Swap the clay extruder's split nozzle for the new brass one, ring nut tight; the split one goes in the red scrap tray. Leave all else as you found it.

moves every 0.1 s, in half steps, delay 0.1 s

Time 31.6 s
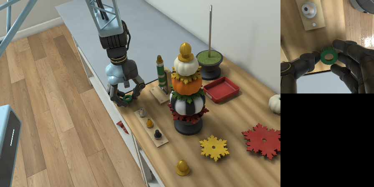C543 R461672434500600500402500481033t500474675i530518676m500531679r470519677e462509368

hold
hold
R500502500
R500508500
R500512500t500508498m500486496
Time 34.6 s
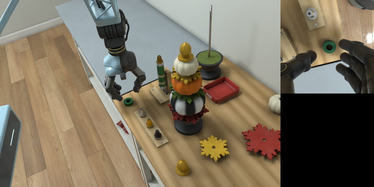C543 R463659434499600500400499492047t500466676i530531678m500537678r470531678e459502363

R554390497501546507500t500505500i500494500m500489500r500494500
R566392504501546510500t500505500m500495500
R577402510501544510500t500504500m500495500
R586418519500538508500t500503499i500498499m500499499r500498499
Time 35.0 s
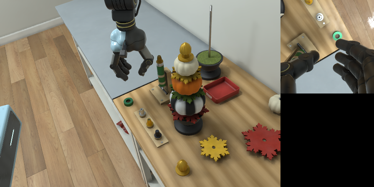C543 R474637434495600503403495522032t500472676i530525678m500527678r470525678e457492350

R586436529501532507500t500501500i500499500m500499500r500500499
R581458532500524506500t500501500m500498500
R567476528500518503500r500501500
R549490523499512501500
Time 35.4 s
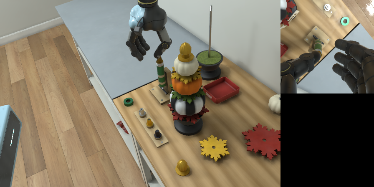C543 R491625439492600504410491542028t500474676i530524678m500525678r470524677e460493346

R533498516500506500500
hold
R506500500
hold
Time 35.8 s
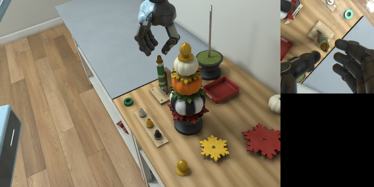C543 R496624442491600504411490545026t500474676i530524678m500524678r470524678e462497348

hold
R501510499
R502518496
R502526496
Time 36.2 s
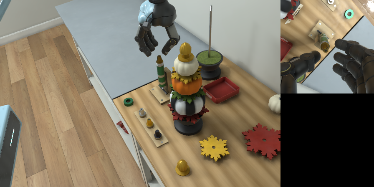C543 R496626442492600504411490545026t500474676i530524678m500524678r470524678e462497348

R502528496t500501500i500498500m500498500r500500501
R500528497t500505500i500494500m500495500r500496501
R501524499t500508500m500492500r500492500
Rt500510500i500494500m500495500r500489500
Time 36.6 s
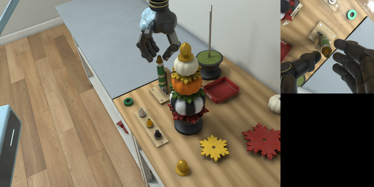C543 R497631441491600504411490545021t500476676i530520678m500521678r470523678e464499349

R499504499t500504500i500494500m500495500r500494500
Rt500504500m500499500r500495500
Rt500501499i500499499m500498499r500500499
Rt500504499i500500499m500497499r500499499
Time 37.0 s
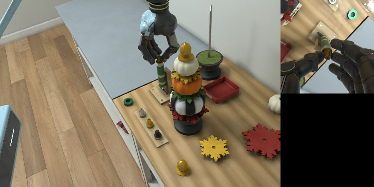C543 R497632441492600504411490545012t500482676i530514678m500518679r470514678e465500350

Rt500506497i500499498m500495498r500499498
hold
Rt500506497i500498499m500494498r500498499
R500498500t500505498m500493498
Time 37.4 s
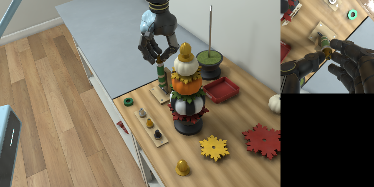C543 R497632441492600504411490545010t500484675i530513676m500518678r470513676e465500350

R500488500
R501476499500502500500t500504499
R507460499500504500500
R516454499500508500500
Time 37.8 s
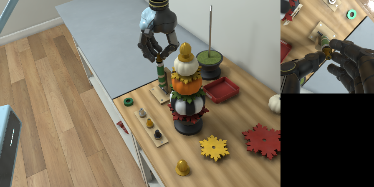C543 R497629441492600505412490546010t500484675i530512676m500518678r470512676e464499349

R537472499500516500500
R560500497499526501500
R581530496499538501500
R594550496499544499500
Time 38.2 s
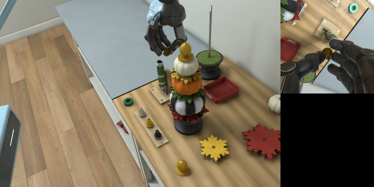C543 R506625441492600505419490558010t500484675i530512676m500518678r470512676e464498348

R599564493500546497500
R607574492500548497500
R607580489501548499500
R601582489501544499500
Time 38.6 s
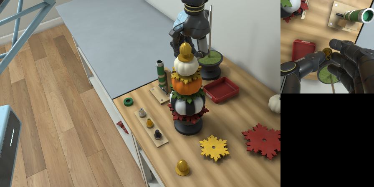C543 R527639440494600507443491582010t500484675i530512676m500518678r470512676e472510353

R595582486501538499500
R588580487500534497500
R574572486500526497500
R557558488501520499500
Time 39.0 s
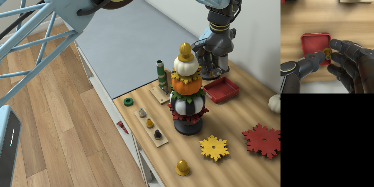C543 R546655437496600508466491594010t500484675i530512676m500518678r470512676e481527357

R537542490501514499500
R523528493
R509514498500504497500
hold
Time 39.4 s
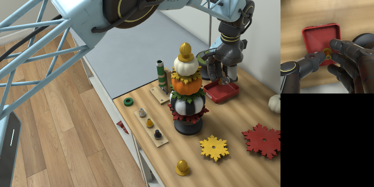C543 R553663436496600509474491596010t500484675i530512676m500518678r470512676e485537359

R500498500501500499500
hold
hold
R500500500
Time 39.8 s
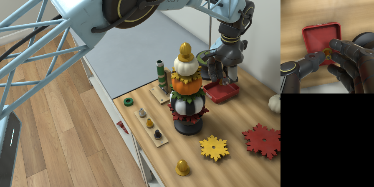C543 R553663436497600509475490596010t500484675i530512676m500518678r470512676e485537358

R499504499
R497508497
R496510496
R496510496
R496510496
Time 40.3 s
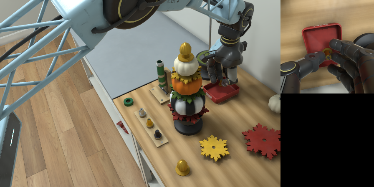C543 R553665435497600509475490596010t500484675i530512676m500518678r470512676e485537358

R496510496
R496510496
R496512496t500504499m500492497
R497512497
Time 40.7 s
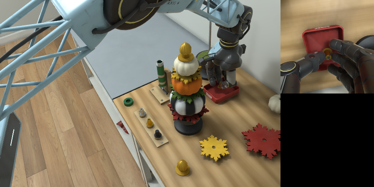C543 R552667434497600509475490596010t500484675i530512676m500518678r470512676e485537358

R499512499
R499510499
R499512499
R500512500
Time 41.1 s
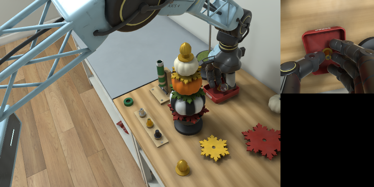C543 R552669434497600509475490596010t500484675i530512676m500517678r470512676e485538358

R500512500
R500512500
R500498500
R500498500
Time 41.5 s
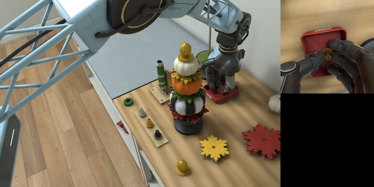C543 R552671434497600510475490596010t500484675i530512676m500517678r470512676e486540359

hold
hold
hold
hold
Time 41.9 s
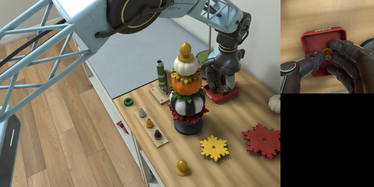C543 R552671434497600509475490596010t500484675i530512676m500517678r470512676e486539359

R499500499500502500500m500493498
R499500499500504500500t500502499m500497499
Rt500499500m500501500
Ri500501500r500501500
Rt500499500
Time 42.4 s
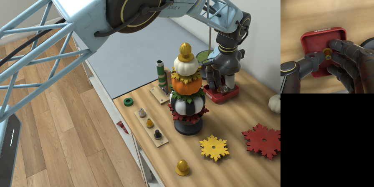C543 R551671434498600510476490597011t500483675i530512676m500518678r470512676e485539359

R501498499t500499500i500502500m500501500r500502500
R501488499t500498500i500503500m500502500r500503500
R500476500t500495500i500504500m500504500r500505500
R499454501i500504501m500503500r500505501
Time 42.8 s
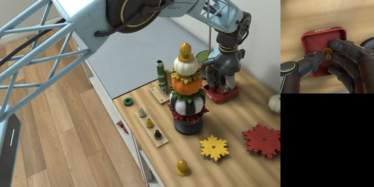C543 R552670434497600509476490597014t500482676i530514676m500520678r470513676e485539359

R496436501500502500500t500498500m500499500
R481414509499508501500t500496500i500506501m500502499r500506501
R460404518499512501500t500496500i500506501m500502500r500506501
R438400527499518501500t500496500
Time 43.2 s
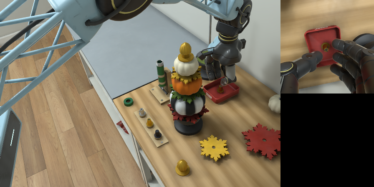C543 R550658434498600509478490597020t500478676i530518677m500521678r470519677e482530357

R424404526500522503500i500503501
R413408526500524503500
R406414521498524504500
R396422514498524504500
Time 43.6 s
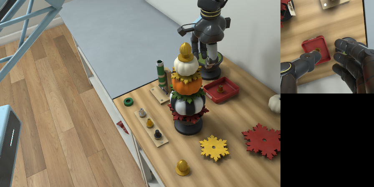C543 R536639440498599510493490599026t500474676i530523678m500524678r470523678e471512358

R391432500498524504500
R386448477498522504500
R387468457499516501500
R392496436499510501500
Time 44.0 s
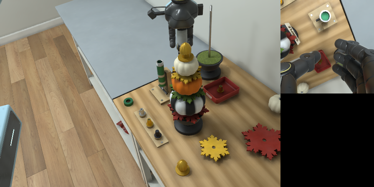C543 R514625440499599510510490599026t500474676i530524678m500524678r470523678e455494356

R401520425499502501500
R414544418499496501500
R426564419499490501500
R438580421500486500500
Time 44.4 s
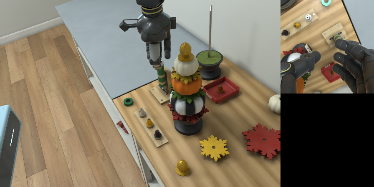C543 R491629423500600510512490599026t500474676i530524678m500524678r470523678e444481347

R451590426500482500500
R463594430500480500500
R473592435500480500500
R481580447499482499500
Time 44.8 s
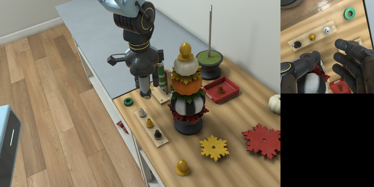C543 R483645410499600510501490600026t500474676i530524678m500524678r470523678e447483346

R489564458500486497500
R493546474501490499500
R497530481500494500500
R499514490
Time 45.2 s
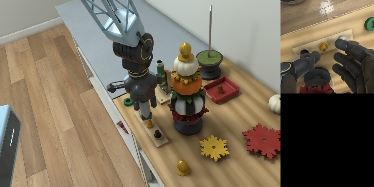C543 R480660401499600510491490599026t500474676i530524678m500524678r470523678e454489348

hold
hold
hold
R503508500
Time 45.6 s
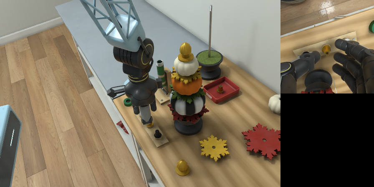C543 R480661400499600510489490599026t500474676i530524678m500524678r470523678e455490348

R506518500
R507528502
R506528503t500501500i500498500m500498500r500499500
R501526501t500505500i500494500m500494500r500496500
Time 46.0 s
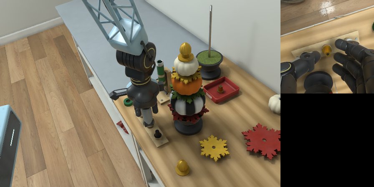C543 R481665400499600509489491599026t500474676i530524678m500524678r470523678e457492350

R500524500t500508500r500492500
R500514500t500510501i500494500m500494500r500491501
Rt500505500i500494500m500494500r500496500
Rt500502500i500499500m500498500
